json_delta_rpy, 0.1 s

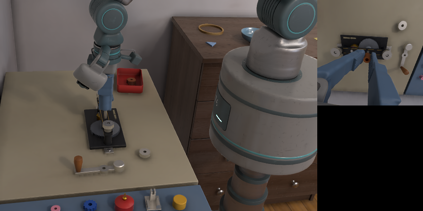R 508 102 97, 0 -2 -100, 12 99 -2, 16. Base. Camera 523 991 652, -15 -84 -52, -99 11 10

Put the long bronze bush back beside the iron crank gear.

{"arm": {"position": {"x": 0.0, "y": -0.1, "z": 0.0}, "rotation": {"roll": 0.6, "pitch": 0.0, "yaw": 0.0}, "grip": 0.11}}
